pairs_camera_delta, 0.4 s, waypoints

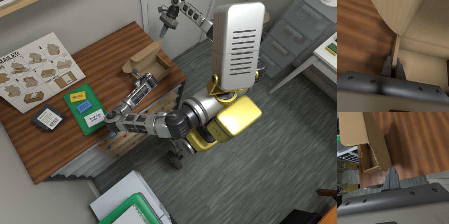R -41 -477 1132, -46 69 56, -61 -70 36, 0. L -193 -199 1153, -48 -19 86, 73 -63 27, 9. Base. Camera 1921, 5 -35 -94

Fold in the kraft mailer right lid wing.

R: position x=-17 y=+22 z=+5 rotation rx=+9.8 ry=-5.9 rz=-13.4 | L: position x=+0 y=+1 z=+2 rotation rx=-0.1 ry=+0.1 rz=+0.0 grip=-9
